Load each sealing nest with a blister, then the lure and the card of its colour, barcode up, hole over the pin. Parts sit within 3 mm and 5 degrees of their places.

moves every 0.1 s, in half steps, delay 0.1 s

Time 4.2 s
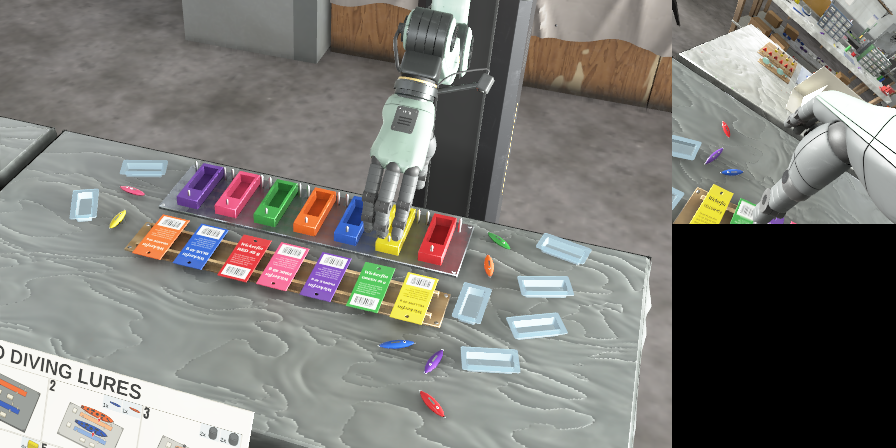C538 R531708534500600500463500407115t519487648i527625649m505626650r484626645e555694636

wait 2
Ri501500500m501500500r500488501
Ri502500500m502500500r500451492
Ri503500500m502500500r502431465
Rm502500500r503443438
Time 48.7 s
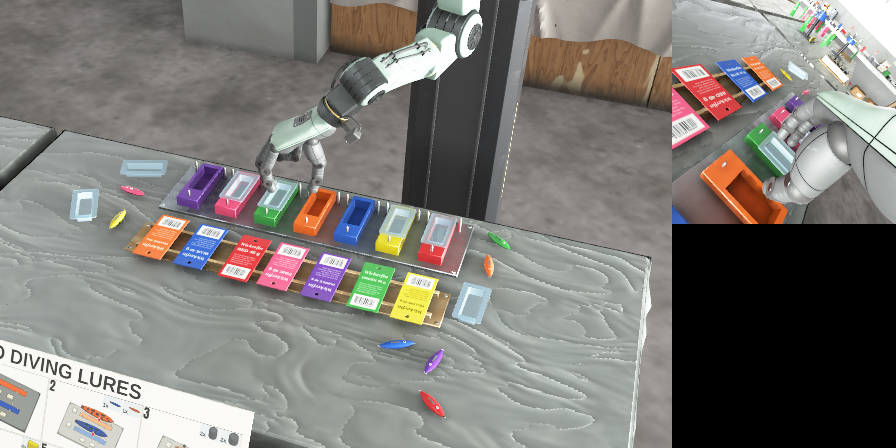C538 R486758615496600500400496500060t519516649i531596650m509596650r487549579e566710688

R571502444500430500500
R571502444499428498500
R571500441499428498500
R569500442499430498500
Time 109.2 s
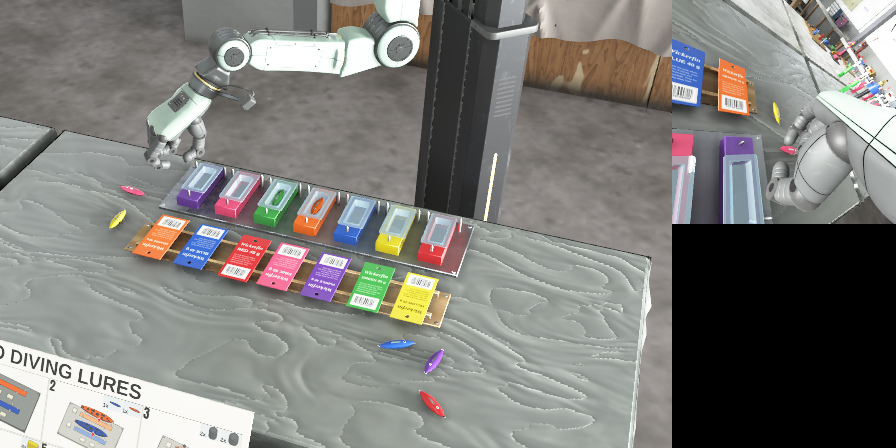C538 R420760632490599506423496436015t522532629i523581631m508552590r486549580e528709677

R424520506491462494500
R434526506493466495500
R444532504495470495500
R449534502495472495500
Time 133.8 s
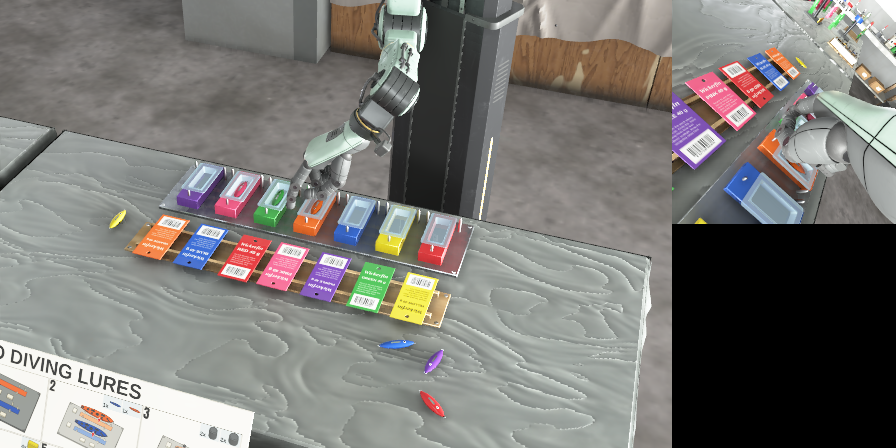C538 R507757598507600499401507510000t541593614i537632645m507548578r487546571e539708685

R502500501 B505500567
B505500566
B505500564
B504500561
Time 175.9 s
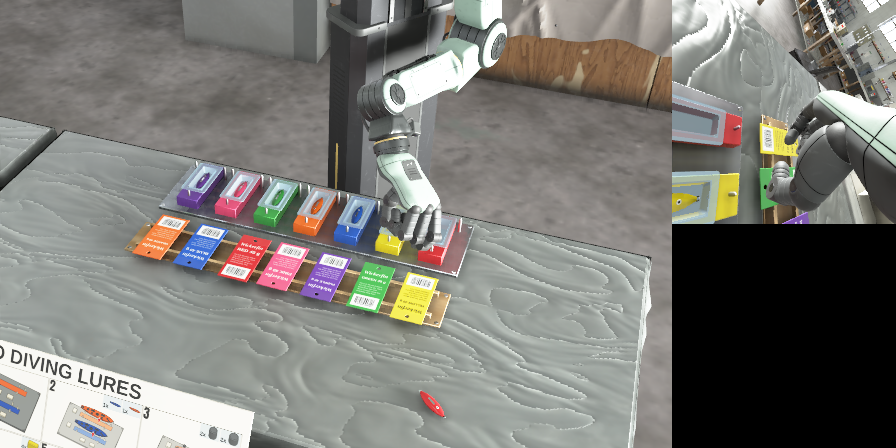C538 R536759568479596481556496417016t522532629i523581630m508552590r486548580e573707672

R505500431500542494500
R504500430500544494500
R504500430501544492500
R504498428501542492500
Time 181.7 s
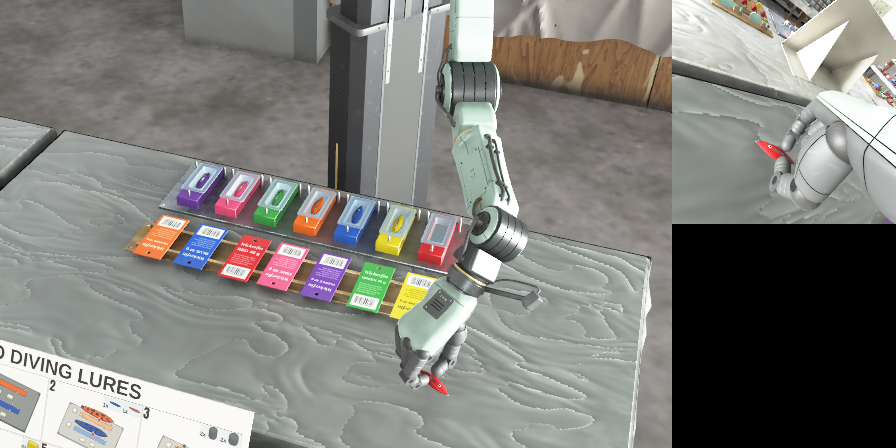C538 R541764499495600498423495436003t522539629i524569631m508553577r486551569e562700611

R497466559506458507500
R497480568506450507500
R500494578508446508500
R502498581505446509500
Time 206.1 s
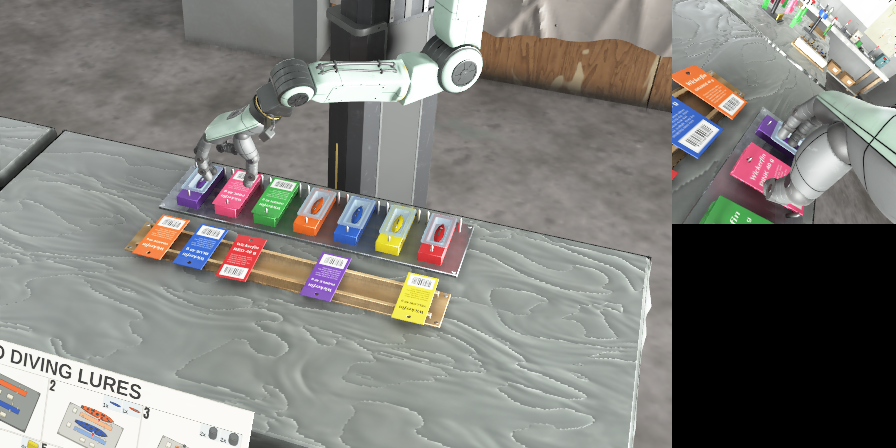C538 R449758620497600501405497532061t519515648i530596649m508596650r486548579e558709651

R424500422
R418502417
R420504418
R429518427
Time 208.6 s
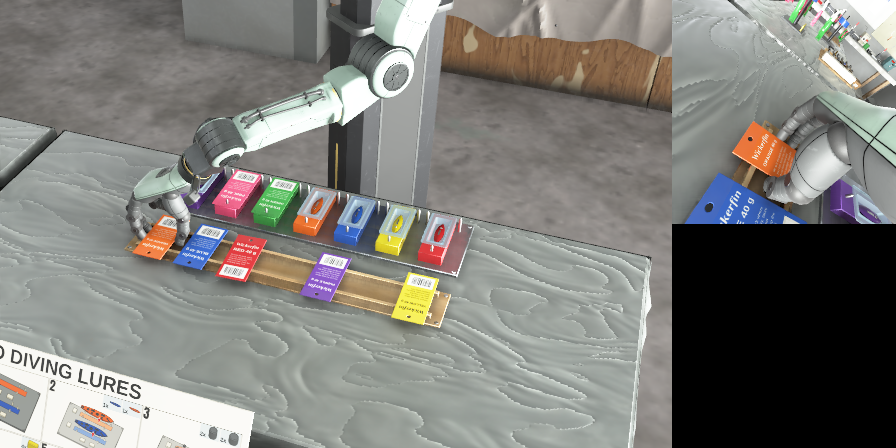C538 R421771592497600501406497533055t519518649i531592650m508592650r486548579e525700630

Rr500500498
Rr500501497
hold
R500498500
R500486500
R500470500
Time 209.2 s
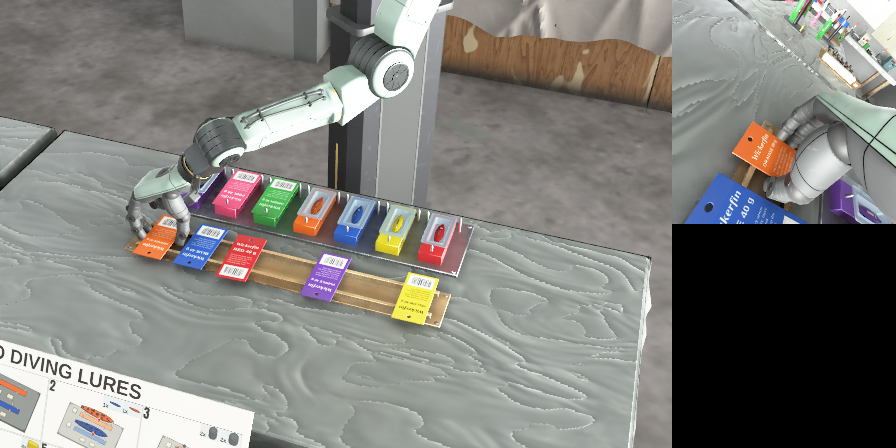C538 R421771592497600501406497533056t519518649i531593650m508593650r486549577e525700631

R502454501
R507444503
R527454507
R550472515
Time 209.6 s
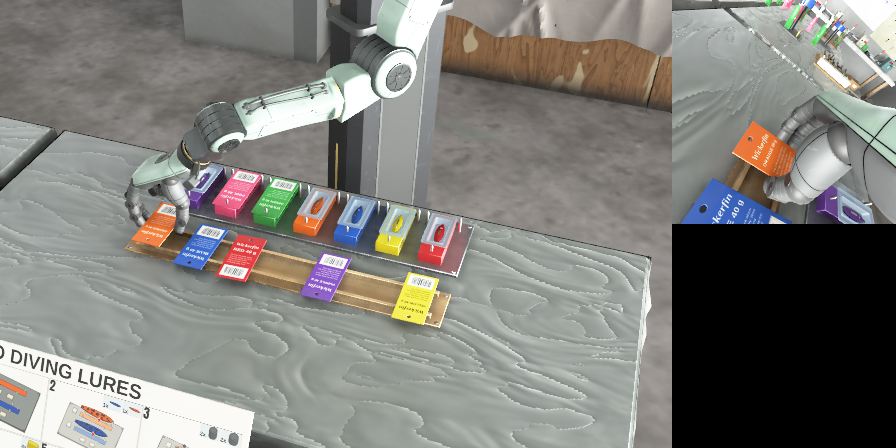C538 R423761593497600501406497533056t519518649i531593650m508593650r486549577e529702632

R579488523
R603496528
R619502533
R622502534
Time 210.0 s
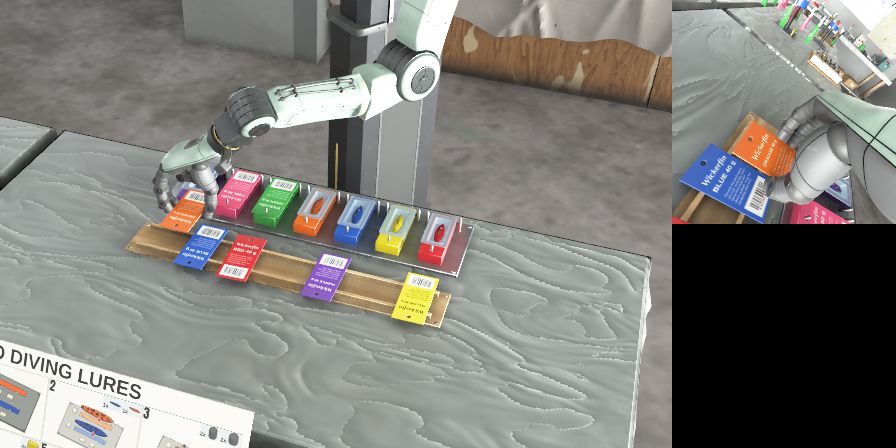C538 R438758597497600501406497533056t519518649i531593650m508593650r486549577e541706639

R622502534
R622504534
R622504534
R620502534
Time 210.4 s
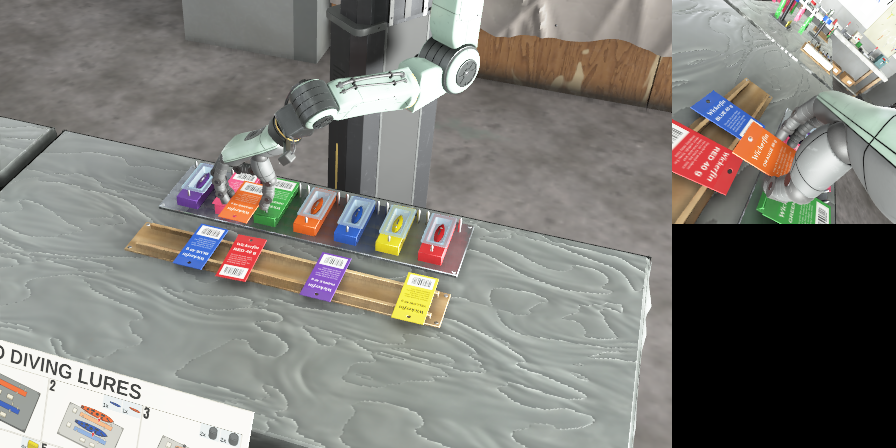C538 R468758605496600501406496533056t519518649i531593650m508593650r486549577e567709658

R612502532
R597504528
R569514521
R545524512
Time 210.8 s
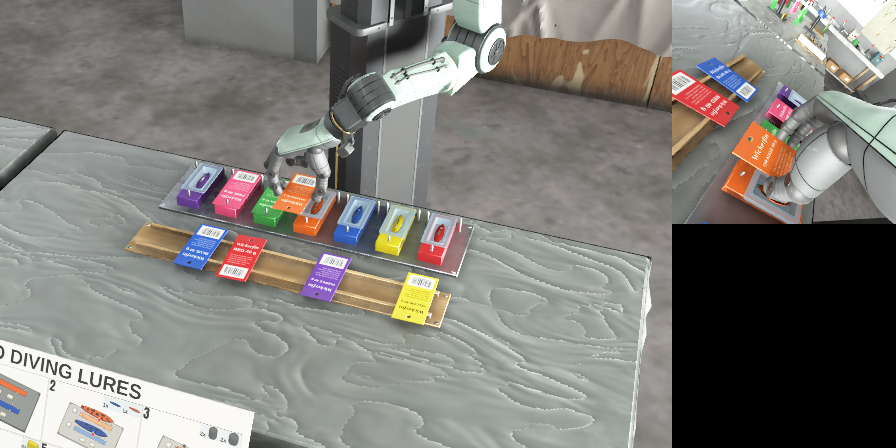C538 R491758612496600501406496533056t519518649i531593650m508593650r486549576e577706673

R522526505
R506524500
R502516501
hold
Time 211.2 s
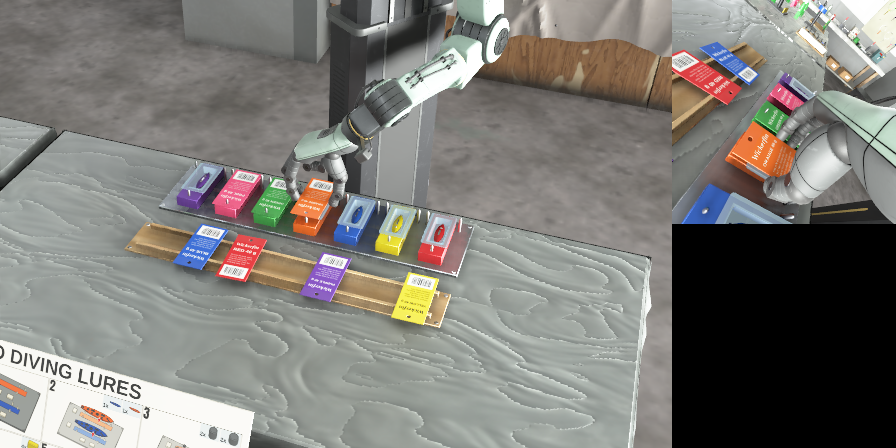C538 R495764613497600501406497533056t519518649i531593650m508593650r486549576e578706676

hold
hold
R500502500500498500500
hold
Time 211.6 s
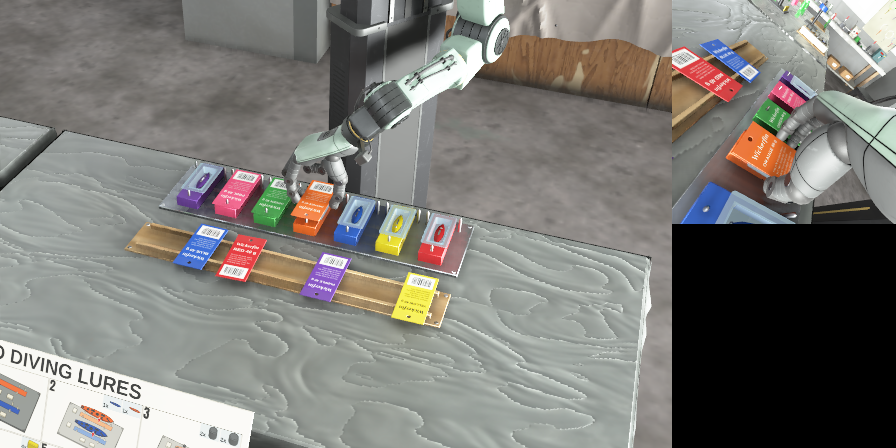C538 R495764613497600501405497533056t519518649i531593650m508593650r486549576e578706676

R500506500500498500500
R500508500
R500512500
R500516500
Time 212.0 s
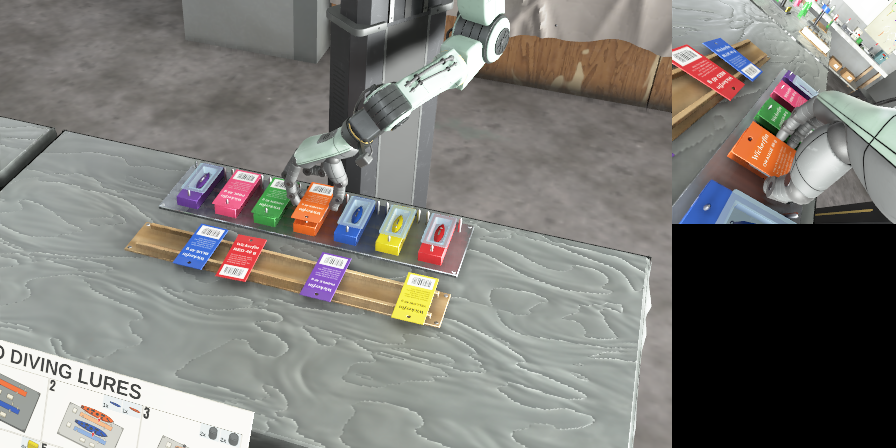C538 R495766613497600501405497531056t519518649i531593650m508593650r486549576e578706676

R500512500
R500508500
hold
hold
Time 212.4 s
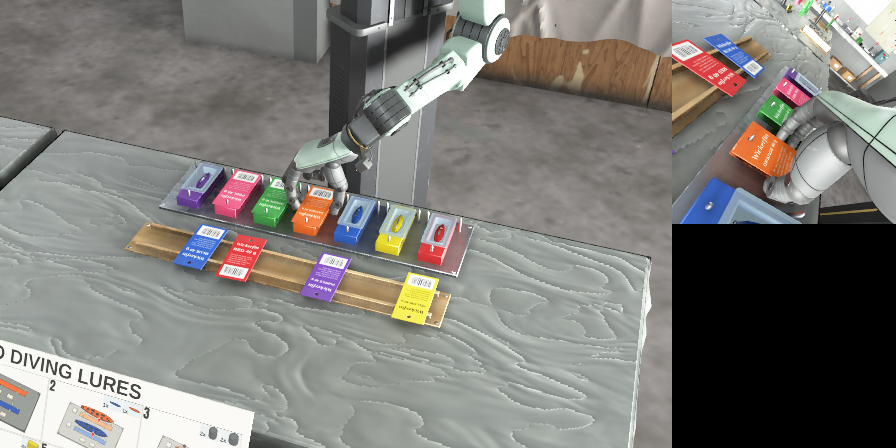C538 R495768613497600501405497531055t519518649i531593650m508593650r486549576e578706676

hold
Rt501502500r500500499
Rt500501500m500499500
Rt500499500i500501500m500501500r500500501
Rr500500501
Rt500499500i500501500m500501500
Rt500498500i500502500m500502500
R500498500t500497500i500503500m500503500
R500488500t500499500i500503500r500500501
R498474499r500499502
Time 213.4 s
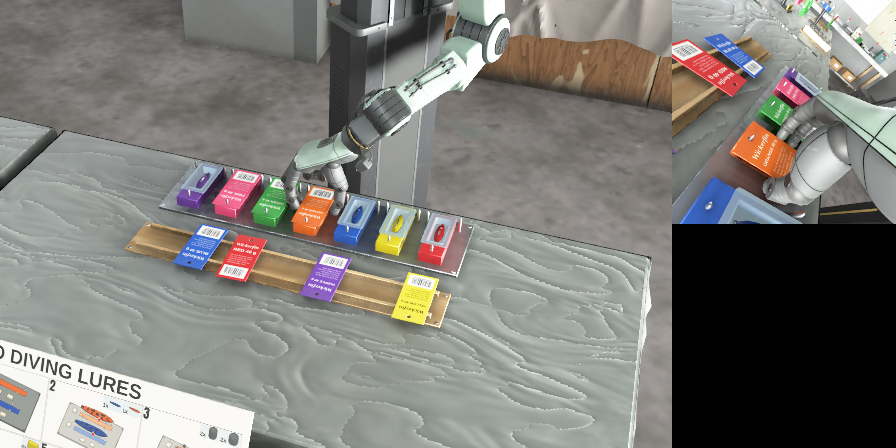C538 R495768613497600501405497531061t519515649i531595650m508595650r486549577e578706676

R494462493
R487456486r500500502
R470468468500502500500r500500501
R454486450
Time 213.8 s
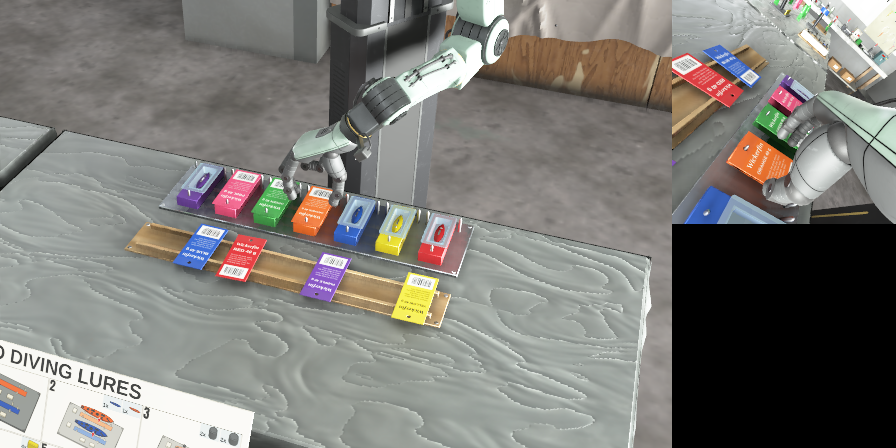C538 R493759611497600501405497532062t519515649i531597650m508597650r486549579e576707672

R438498430
R427500417
R422500413
R423504415
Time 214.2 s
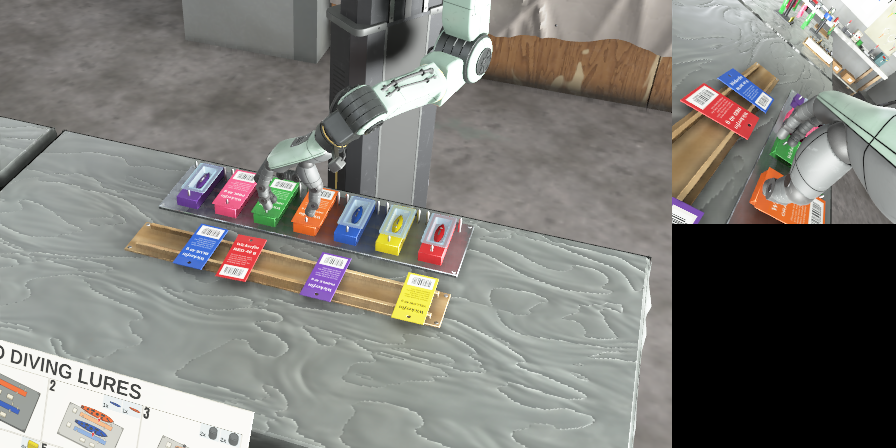C538 R479759595497600501405497532062t519515649i531597650m508597650r486548579e562710653

R430518425
R442532436
R462532456
R479524474
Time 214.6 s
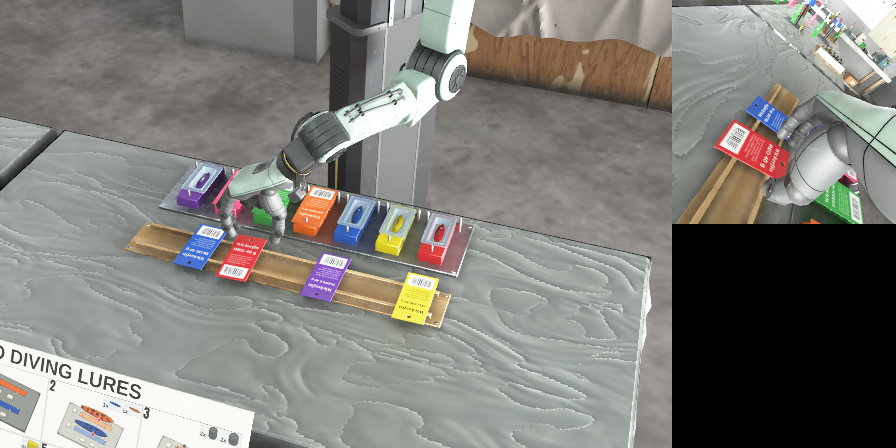C538 R464763579498600502405497532062t519515649i531597650m508597650r486548579e550708638

R491514490
hold
hold
R500500500
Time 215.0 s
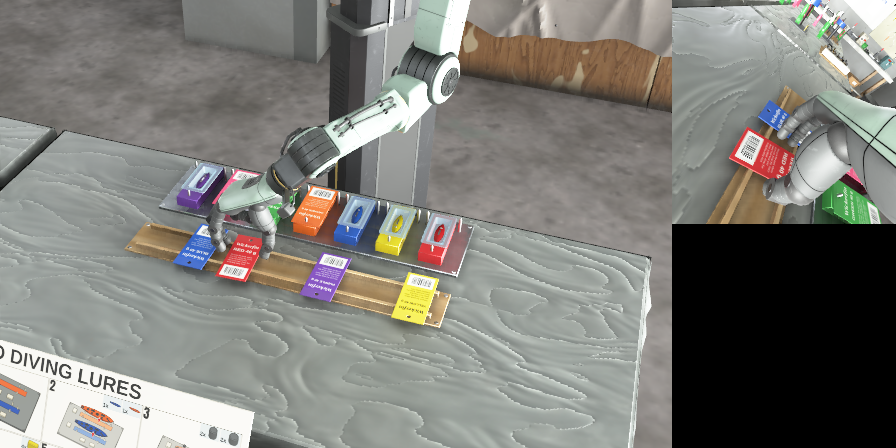C538 R462766577497600501405497532062t519515649i531597650m508597650r486548579e549707637

hold
R497506503500496500500
R493512506500492500500
R496518505
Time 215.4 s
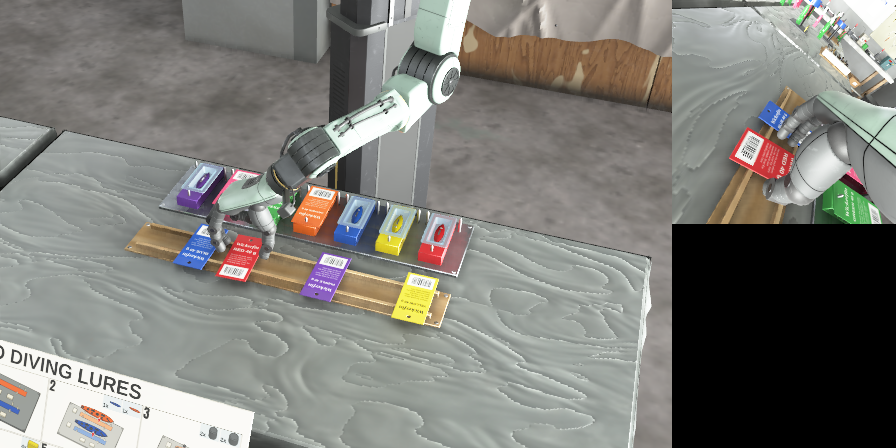C538 R462767577497600501405497530062t519515649i531597650m508597650r486548579e549708638

R499518502
R500516500
R500514500
R500508500
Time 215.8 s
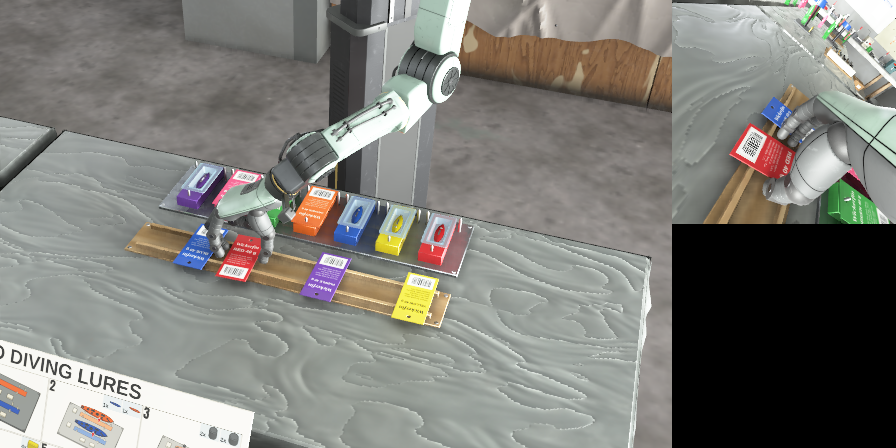C538 R461771578497600501404497529062t519515649i531597650m508597650r486548579e549708638

hold
hold
R499500502500498500500t500502500i500498500m500498500
R499500502500496500500t500505500i500495500m500494500
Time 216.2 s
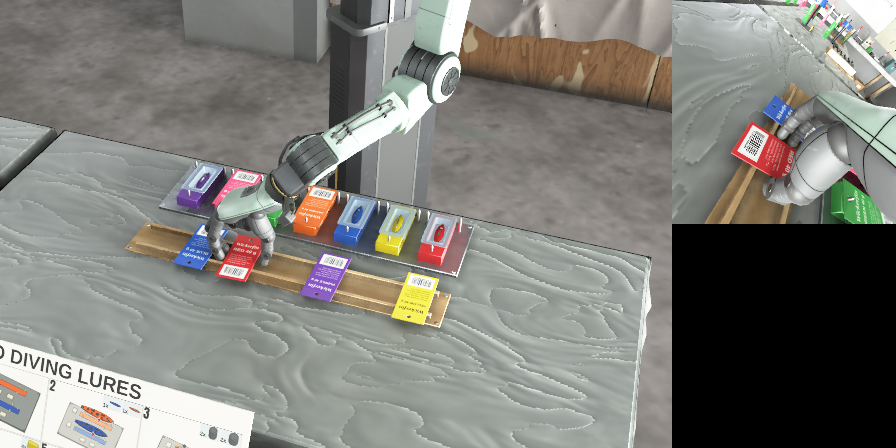C538 R461771578497600501404497529062t519515649i531597650m508597650r486548579e549708638

Rt500505500
Rt500505500i500495500m500495500
Rt500502500i500499499m500499499
Rr500500498
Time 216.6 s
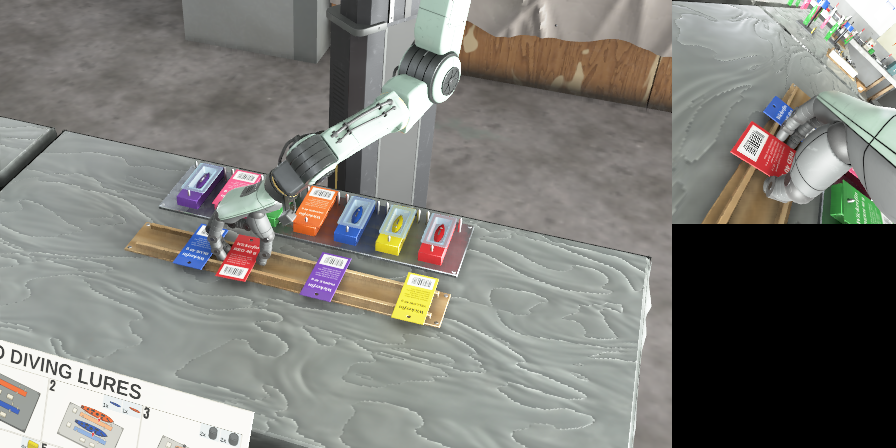C538 R461771578497600501404497527055t519518649i531592650m508592650r486548579e549708639

Rr500500497
hold
R500498500
R500486500
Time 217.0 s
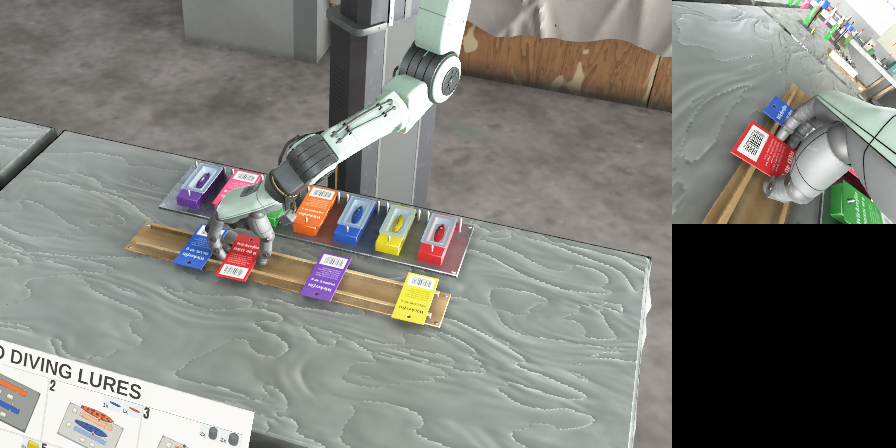C538 R461771578497600501404497527056t519518649i531593650m508593650r486548577e549708639

R500472500
R502456501
R506446502500496500500r500501499
R516454503500484500500
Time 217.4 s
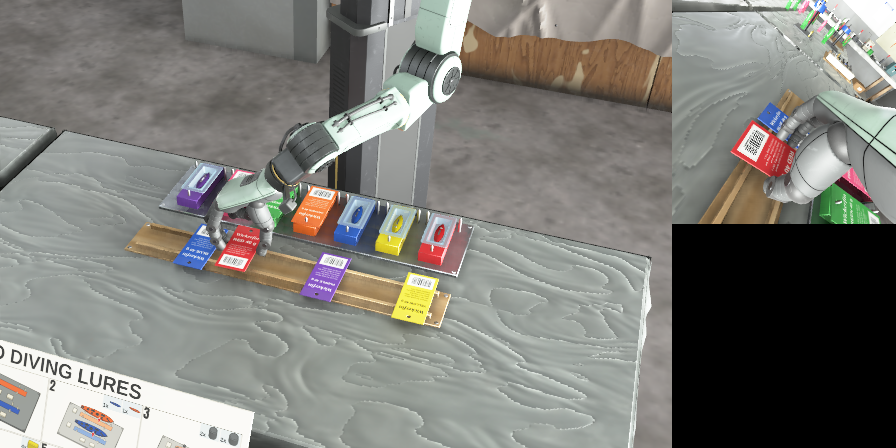C538 R462762578497600501403497526056t519518649i531593650m508593650r486549576e550708639

R528470505500472500500
R545486506500458500500
R559496510500444500500
R567500511500436500500
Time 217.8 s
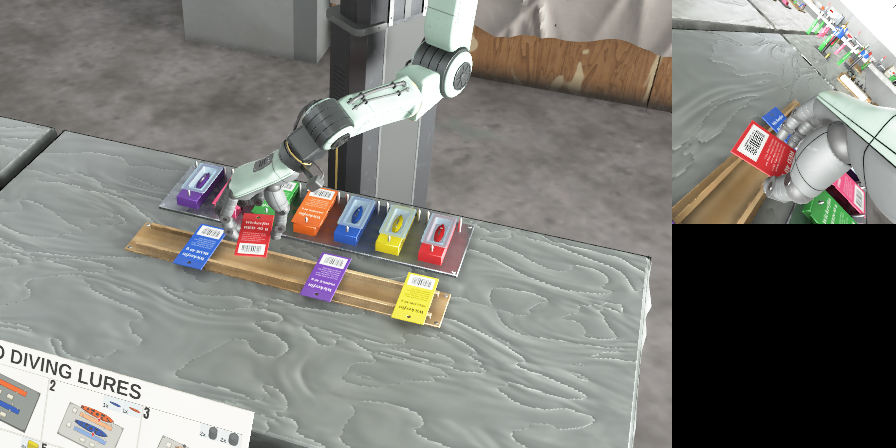C538 R471758579497600500400497495056t519518649i531593650m508593650r486549576e559710650

R569502512500434500500
R567502511498436499500
R563500509498440499500
R561500509498442499500
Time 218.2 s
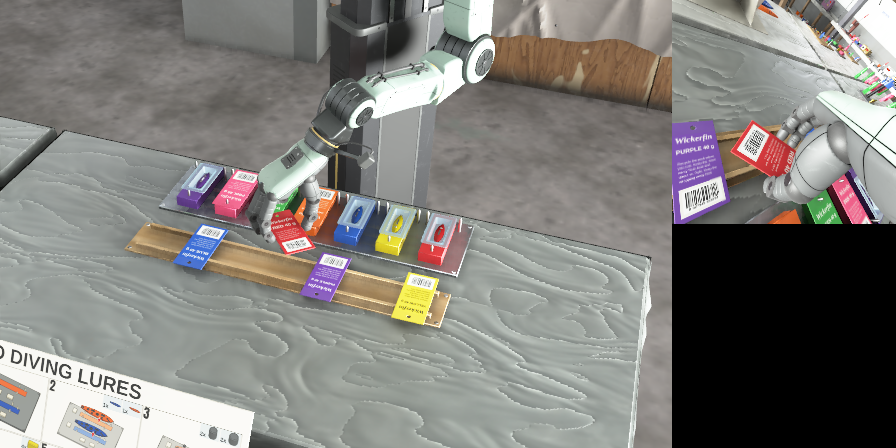C538 R484758581497600499411497454056t519518649i531593650m508593650r486549576e569709661

R559502510499442497500
R559502510501442498500
R560502508500442500500
R561502509499442497500
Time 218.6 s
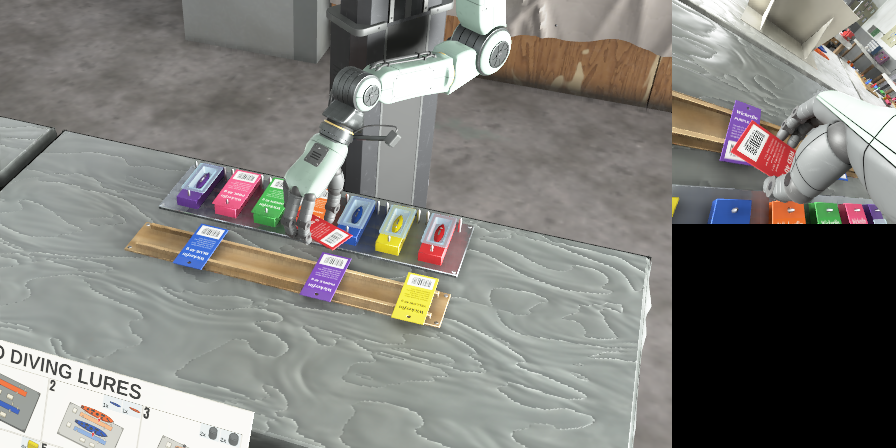C538 R499758584497600498444497417056t519518649i531593650m508593650r486549576e579707668

R563502509499440497500
R565500510499436497500
R570500510501432498500
R573502512501430498500
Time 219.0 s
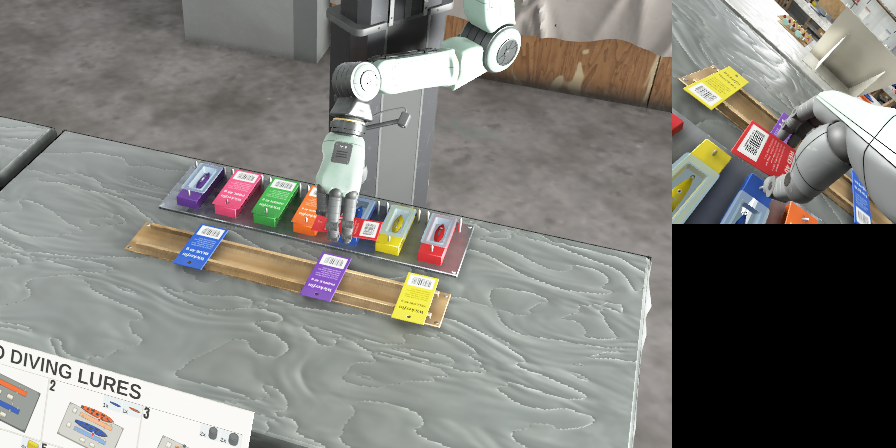C538 R514758586498600497489497401056t519518649i531593650m508593650r486549576e582706668

R573502512502430496500
R573502512500430496500
R573502512500428496500
R574502510502428496500
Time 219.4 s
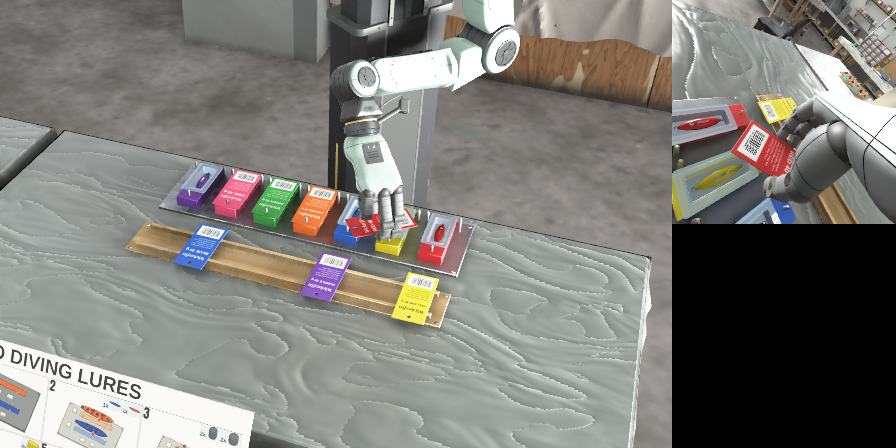C538 R530758588500600497542497409056t519518649i531593650m508593650r486549576e581707668

R574500510501430498500
R573500512501430498500
R570502510502432496500
R563502509502438496500
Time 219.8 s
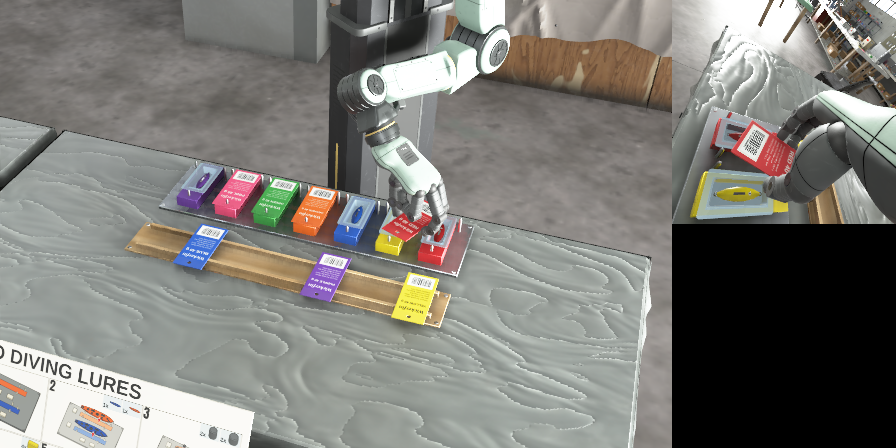C538 R546758591501600497582497442056t519518649i531593650m508593650r486549576e575708668

R552506507501452498500
R535516504503466499500
R520524504503480497500
R506524500
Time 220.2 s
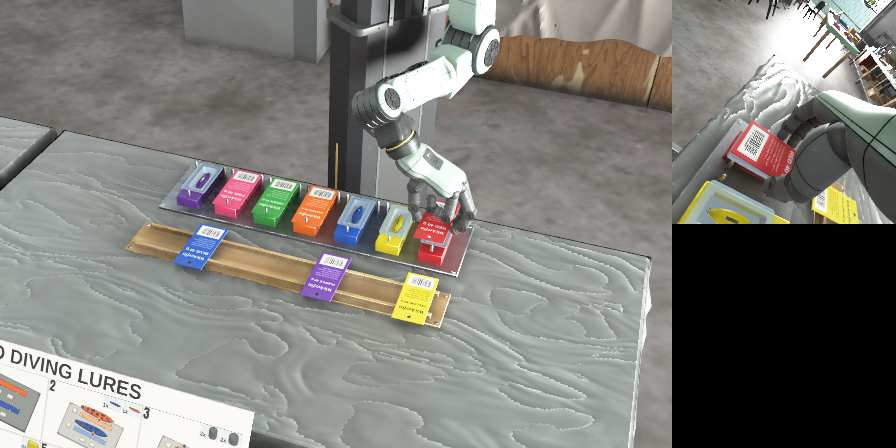C538 R554760592502600499594498466056t519518649i531593650m508593650r486549576e572708668

R500518500
hold
hold
hold
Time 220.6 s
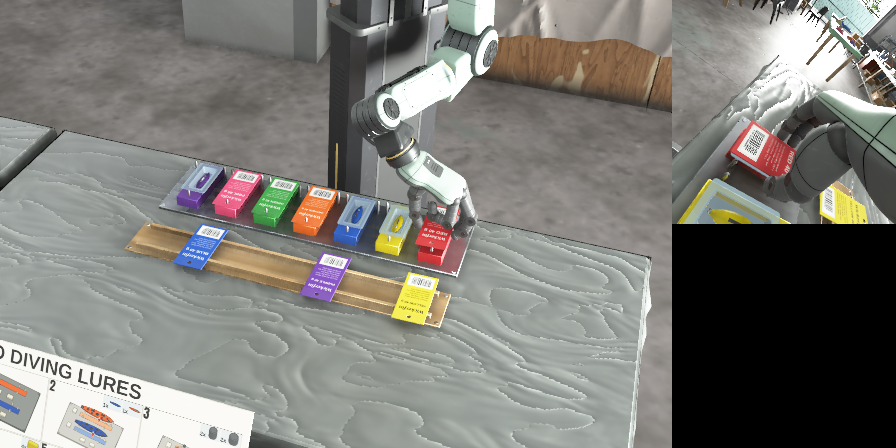C538 R554763592503600499594497467056t519518649i531593650m508593650r486549576e572708667

R502502501
hold
R502506501497500501500
R501508498
R500512500500500500500
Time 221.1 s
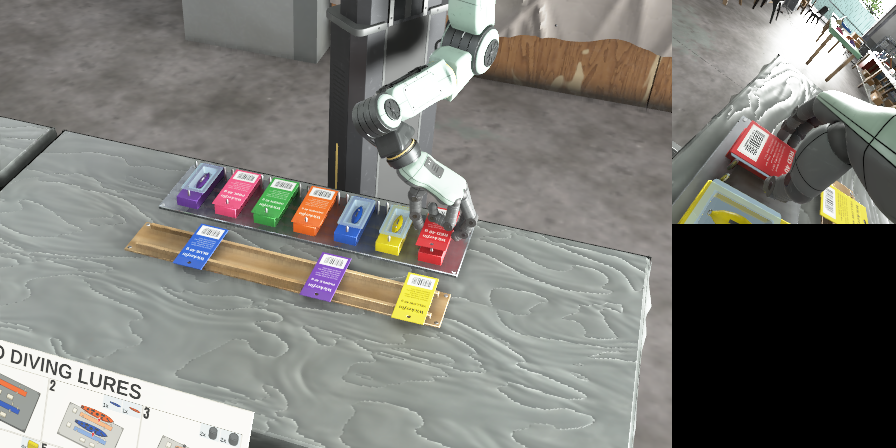C538 R555765592503600498594497467056t519518649i531593650m508593650r486549576e572708668

R500516500
R500514500
R500508500
hold
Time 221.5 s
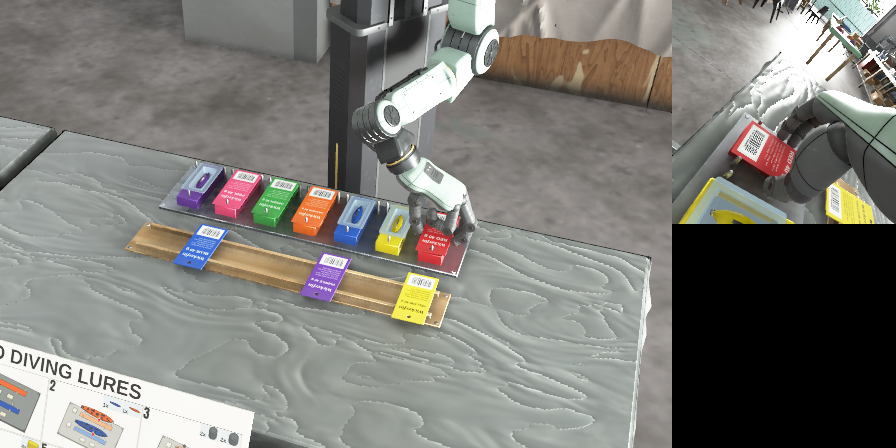C538 R555767592503600499594497467056t519518649i531593650m508593650r486549576e572708668

hold
Rm500499500
Rt500501500
Rt500499500i500501500m500501500
hold
Rt500499500i500501500m500501500
Rt500498500i500502500m500502500
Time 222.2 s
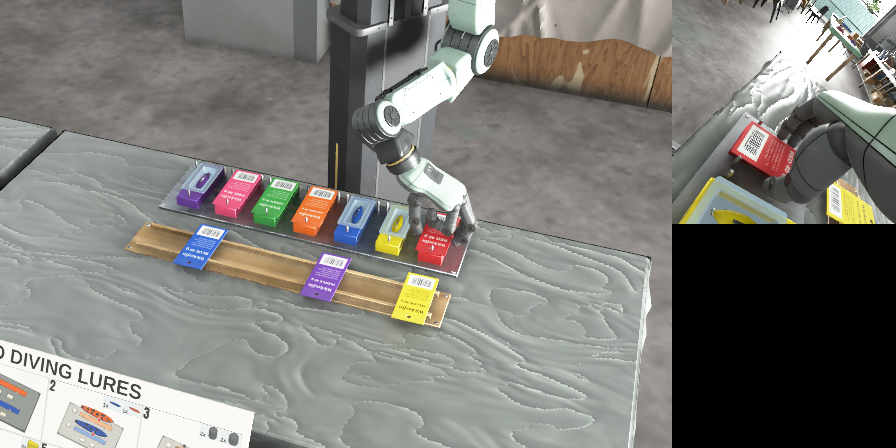C538 R555768592503600499594497467058t519517649i531594650m508594650r486549576e572708668

R500498500
R500490500t500499500m500502500r500500501
R500478500i500501500r500499503
R500466500
R500458500r500499502
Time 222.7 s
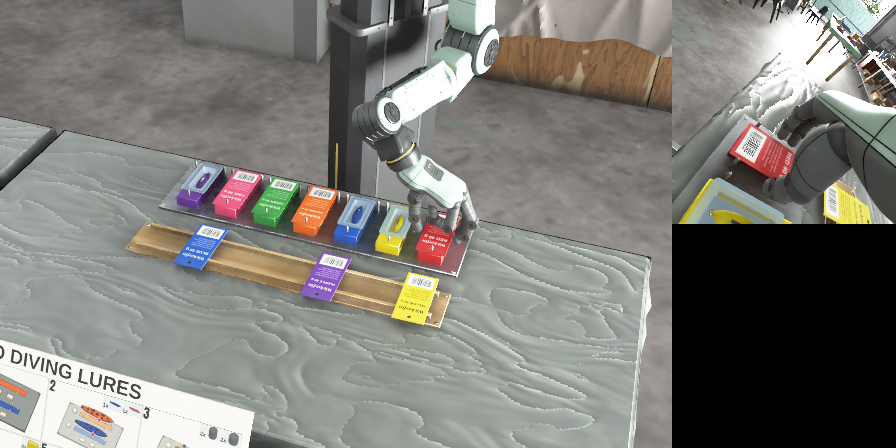C538 R555764592503600499594497467061t519516649i531596650m508596650r486549578e572708668

R500462500r500500501
R500474500r500500501
R500486500
hold
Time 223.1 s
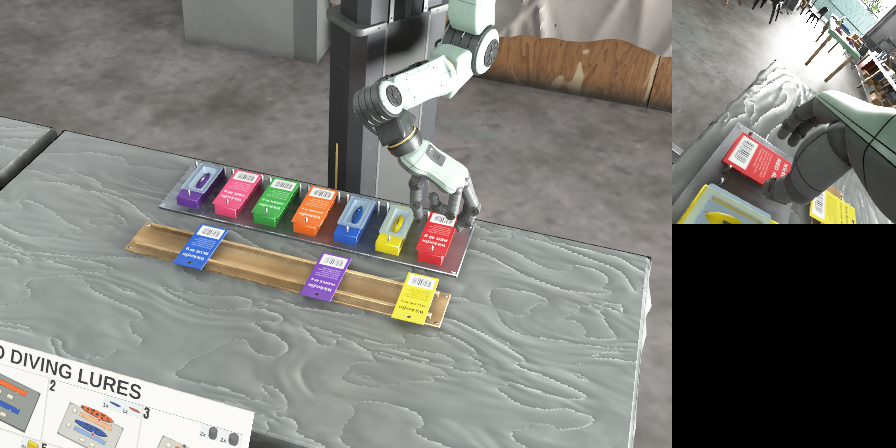C538 R554757592503600498594497467061t519515649i531596650m508596650r486548579e572708668

hold
hold
B496500503
B485500511
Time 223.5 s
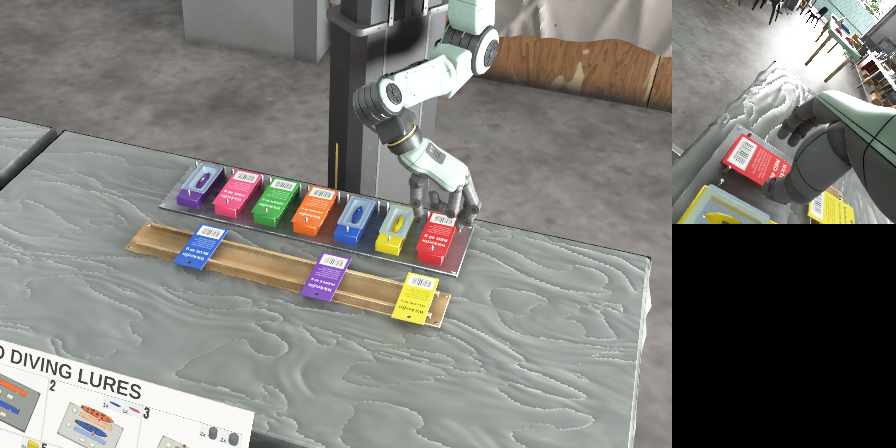C538 R554757592503600499595497468061t519515649i531596650m508596650r486548579e571708668

B471499522
R498498505 B462499529
B461499528
B468499522
